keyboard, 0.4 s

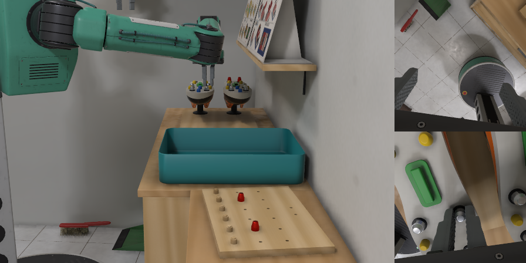R 41 269 1801, 0 100 1, 99 0 -14, 14. L -299 -6 2099, 0 100 0, 55 0 -84, 110. Base. Camera 431, 0 24 97, 100 0 0

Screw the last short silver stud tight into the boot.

R> e41 x14
